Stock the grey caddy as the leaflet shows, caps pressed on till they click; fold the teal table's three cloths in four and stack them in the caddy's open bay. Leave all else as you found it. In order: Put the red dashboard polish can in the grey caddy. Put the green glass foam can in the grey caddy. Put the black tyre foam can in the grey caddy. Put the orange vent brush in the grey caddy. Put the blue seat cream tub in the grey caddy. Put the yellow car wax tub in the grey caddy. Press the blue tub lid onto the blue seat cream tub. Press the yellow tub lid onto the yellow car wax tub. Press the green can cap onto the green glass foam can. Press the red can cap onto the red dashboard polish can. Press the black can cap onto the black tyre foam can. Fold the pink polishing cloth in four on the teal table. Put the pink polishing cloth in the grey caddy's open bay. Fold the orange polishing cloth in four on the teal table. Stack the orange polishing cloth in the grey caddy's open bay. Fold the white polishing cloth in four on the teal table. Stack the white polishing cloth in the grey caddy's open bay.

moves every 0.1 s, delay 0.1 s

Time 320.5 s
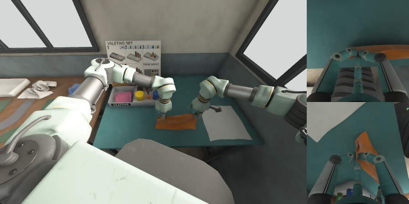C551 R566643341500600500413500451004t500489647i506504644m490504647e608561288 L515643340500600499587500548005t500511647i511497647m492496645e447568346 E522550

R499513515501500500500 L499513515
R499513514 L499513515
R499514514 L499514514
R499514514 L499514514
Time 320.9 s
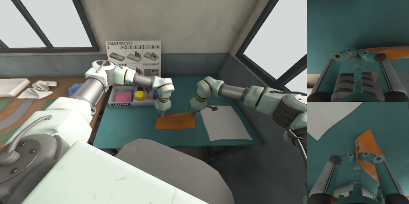C551 R566648346500600500413500451004t500489647i506504644m490504647e604565291 L515648345500600500587500548005t500511647i511497647m492496645e447570346 E522550

R499514514 L499514514
R499514513 L499514513
R499514513 L499514513
R500515512 L500515512
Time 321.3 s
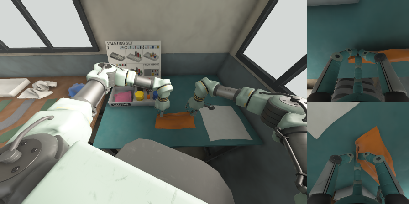C551 R566653351500600500413500451004t500489647i506504644m490504647e599569293 L514653350500600500587500549005t500511647i511497647m492496645e447573345 E522550

R499515512 L500515512
R500514510 L500514510
R499512509 L499512509
R500509506 L499509507
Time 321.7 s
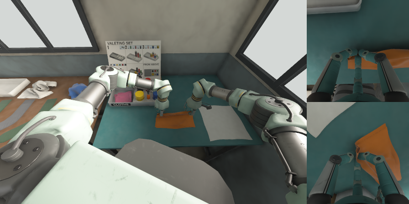C551 R566657355500600500413500451004t500489647i506504644m490504647e594573295 L514658354500600500587500548005t500511647i511497647m492496645e448576345 E522550

R499506504 L499506505
L500503502
R500501500
hold
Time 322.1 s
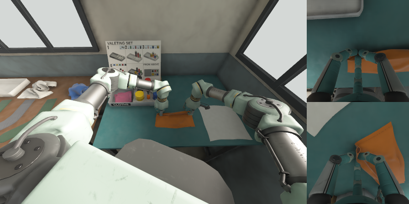C551 R565661357500600500413500451004t500489647i506504644m490504647e591576296 L514661357500600500587500548005t500511647i511497647m492496645e449578344 E522550

hold
R500498498
hold
Rt500492499i512506503m494506499 Lt500509500i506493500m490493502
Rt500487499i517509504m489509499 Lt500514499i510490499m486491502
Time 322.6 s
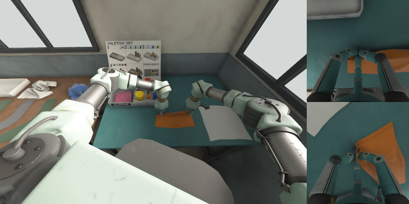C551 R565661358500600500413500451004t500488647i506504644m489504647e591576296 L514661357500600500587500548005t500511647i511496647m492496645e449578344 E522550

Ri517509504 Lt500513499i510492499m485491502
Rt500495500i507504501m495503500 Lt500505500i505497500m494496501
Rt500501500i500500499 Lt500499500m499500500
Ri498499499 Li497503499m505503498
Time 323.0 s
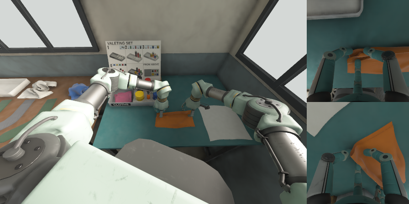C551 R565661358500600500413500451031t500476646i521512647m480512646e591576296 L514661357500600500587500548032t500524646i520488646m479488647e449578344 E522550

Rt500502499i496498498m503498499 Lt500493498i491506496m510506496
Rt500505498i492495497m507496497 Lt500499499i498501499m502501499
Rt500506498i491495497m508495497 Lt500501501i503498502m497498502
Rt500504499i494497498m505497498
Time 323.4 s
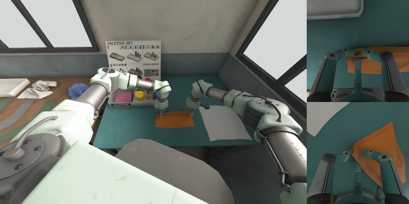C551 R565661358500600500413500451021t500481645i515509645m485509645e591576296 L514661357500600500587500548021t500520645i515491644m485491645e449578344 E522550

Ri498499500m502499500
Rt500500501i501501501m499500501
Rt500499501i502501502m498501502
hold
Rm498501501
Rt500499501i501501501
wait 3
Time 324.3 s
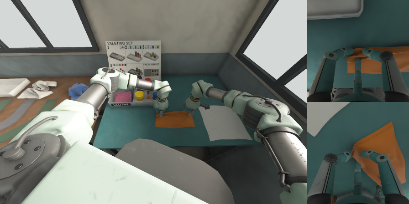C551 R565661358500600500413500451018t500482646i514508646m485509646e591576296 L514661357500600500587500548028t500522647i519489647m481489647e449578344 E522550

hold
R500496500i501500500m499500501 L500496501
R500493502 L500493503
R500489505 L500489505
R500485506 L499486507
R501483506 L499483506
